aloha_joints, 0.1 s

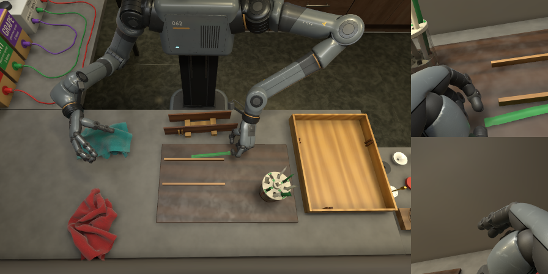R joints -8 28 26 128 78 -58 25, 524 -310 187, 36 81 -47, 92 -23 31, 96, tips 17 -13 122, 29 106 123, 6 107 125, -18 107 121. L joints 71 88 -106 139 14 -43 131, 477 145 44, 6 -44 -89, -96 -27 7, 9, tips 17 -29 107, 26 -64 109, 6 -44 75, -13 -40 67. Torso joints 564. Base. Camera 843 26 945, -41 1 -91, -1 100 2
[1.234, 1.539, -1.846, 2.433, 0.238, -0.754, 2.287, 0.09, 0.017, -0.029, 0.107, 0.026, -0.064, 0.109, 0.006, -0.044, 0.075, -0.013, -0.040, 0.067, -0.140, 0.486, 0.451, 2.236, 1.359, -1.007, 0.437, 1.00, 0.017, -0.013, 0.122, 0.029, 0.106, 0.123, 0.006, 0.107, 0.125, -0.018, 0.107, 0.121, 0.564, 0.000, 0.000, 0.000]

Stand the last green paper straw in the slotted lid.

[1.212, 1.445, -1.830, 2.373, 0.221, -0.782, 2.321, 0.09, 0.017, -0.029, 0.107, 0.025, -0.063, 0.109, 0.006, -0.044, 0.075, -0.013, -0.040, 0.067, -0.140, 0.486, 0.451, 2.236, 1.359, -1.007, 0.436, 1.00, 0.017, -0.013, 0.122, 0.029, 0.106, 0.124, 0.006, 0.107, 0.125, -0.018, 0.107, 0.121, 0.565, 0.000, 0.000, 0.000]
